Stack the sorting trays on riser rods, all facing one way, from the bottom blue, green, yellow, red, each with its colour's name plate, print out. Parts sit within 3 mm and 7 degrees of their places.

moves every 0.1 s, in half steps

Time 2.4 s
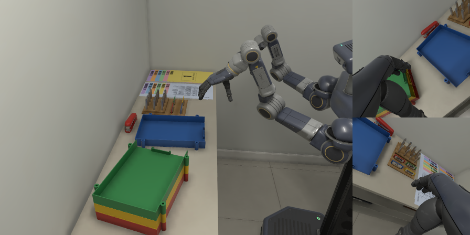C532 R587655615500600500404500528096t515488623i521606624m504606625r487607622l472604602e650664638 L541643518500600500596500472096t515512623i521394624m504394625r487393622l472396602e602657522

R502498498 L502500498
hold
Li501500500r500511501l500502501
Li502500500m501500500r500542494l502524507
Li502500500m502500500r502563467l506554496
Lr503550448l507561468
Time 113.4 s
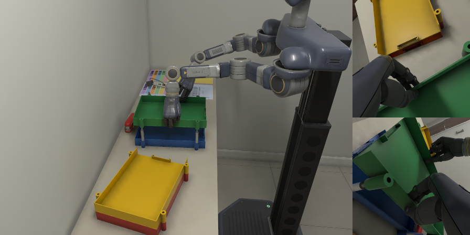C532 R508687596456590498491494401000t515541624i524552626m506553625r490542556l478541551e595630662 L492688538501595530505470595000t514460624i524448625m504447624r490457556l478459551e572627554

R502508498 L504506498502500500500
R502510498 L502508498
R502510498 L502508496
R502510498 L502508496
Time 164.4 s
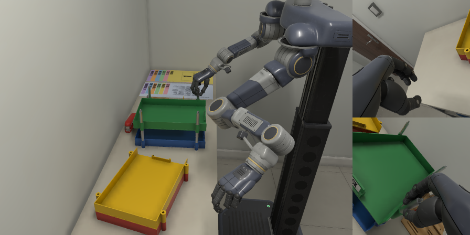C532 R530678596485599497406485468007t515534624i524554626m507559625r490543557l478541552e621623659 L534667396485598491586517548028t515475624i524432625m506431625r490460566l478461560e543640478

R502498502t500496500i500504500m500503500
R502492500t500495500i500505500m500504500
R502482500t500492500i500512500m500509500r500500503l500499503 Lt500499500i500501500
R504470500t500495500r500500504 L497502506502492500500t500495499i499503499m500502499l501500499
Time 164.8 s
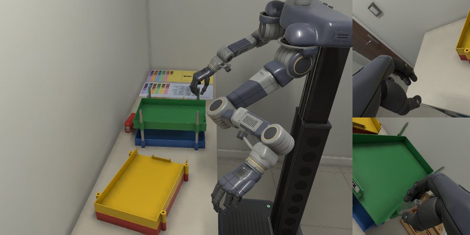C532 R530677596485599497406485468018t514529624i524561625m507564625r490543558l478541552e621622659 L534667396485599491586517548028t515475624i524432625m506431625r490460566l478461560e543640478

R504458500r500498506 L492506515504482498500t500500501i500501500m501500500l501500500
R502448500t501499500r499500503l501498503 L484508524504474496500t500497500i500502500m500502500
R500442500500498500500r499500502l501498503 L483510528505468493500t501493498i500503499m500504499r500500497l500500498e494490571
R494446501504490500500r500500502l501499503 L481512530505464493500t500501500i500499500m500501500r500500501l500501500e492484575
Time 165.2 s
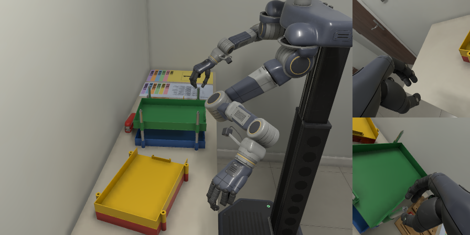C532 R530665596485599498407485467027t515526624i524568625m507569625r490542563l479538557e619615662 L531669401490599493574512566019t516469623i524435625m506435624r490460564l479461558e542639490

R488454499508482501500i499501500 L481512528505464493500r500500501l500500501e496482573
R484464498510474503500 L479514528505464493500m500498501e497478567
R482472498510468503500r500499501l500501501 L479512528506464495500
R480476498510468503500e461416508 L481512528508464495500
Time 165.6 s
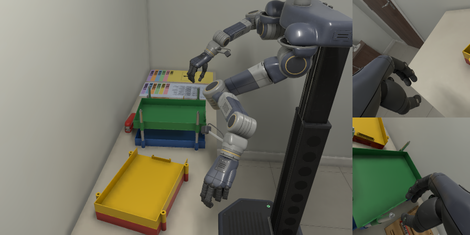C532 R526657596484599502416487447028t515525624i523569625m507569625r490541565l479539559e610599665 L526672408496600495554506584026t515474624i524433625m506433625r490460566l479461560e541634504

R480476498511468505500r500499501 L483512526508464495500
R480476498511468505500l500500501 L481514526508464497500
R480476498511468507500 L481514528508464497500
R480476498511468507500 L481512528508464497500
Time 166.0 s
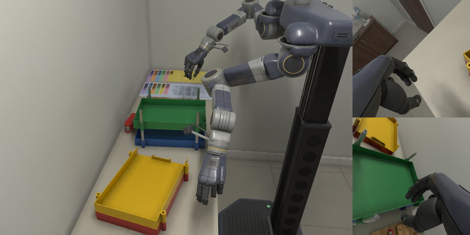C532 R521652596479598506432489428028t515525624i523569625m507569625r490540566l478539560e603584665 L521675414499600500529500596026t515474624i524433625m506433625r490460566l479461560e540626514

R482476498509466507500 L483512526508464497500
R482476498509466509500 L483512526508464497500
R482478498509468509500 L483514528508462499500
R482478500509468509500 L483514528508462501500
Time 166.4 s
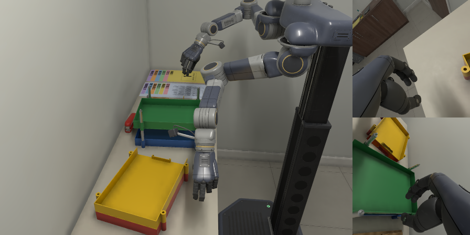C532 R516647596471596506452491413028t515525624i523569625m507569625r490540566l478539560e600584665 L517678421500600506502494600026t515474624i524433625m506433625r490460566l479461560e539620518

R482476500507466509500 L485514526508464501500
R482476498507466509500e482530498 L483512526508464501500
R482476498507468511500e477524496 L483512526510464501500
R480478498505468512500e477520496 L483512526510464501500
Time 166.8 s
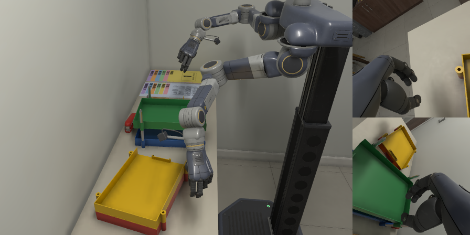C532 R511642596463593503476493403028t515525624i523569625m507569625r490540566l478539560e597591664 L513681427497599512475487596026t515474624i524433625m506433625r490460566l479461560e538619519

R482480500505470510500e475518495 L485514526508462503500
R488484499505476508500 L485514528506462503500e493492493
R492486501503484506500 L483512528507464505500
R498492498500492504500 L483514528509464505500
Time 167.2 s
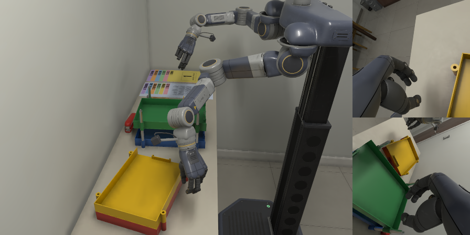C532 R507639596458591498492495400028t515525624i523569625m507569625r490540566l478539560e594594664 L508684433490598515450481585026t515474624i524433625m506433625r490460566l479461560e537617518

R502498498 L485514526509464505500
L485512526507464505500
L485514528507464505500
L483514528507464505500
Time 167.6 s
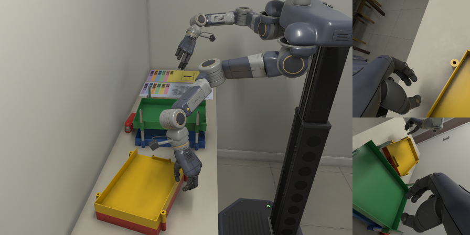C532 R507639596458591498492494400028t515525624i523569625m507569625r490540566l478539560e594594664 L504687440482597517430475567026t515474624i524433625m506433625r490460566l479461560e536616516

L483512528507464507500e491488491
L485512530505464508500e491488493
L485512530505464508500e493492493
L485514528505466508500e495496492
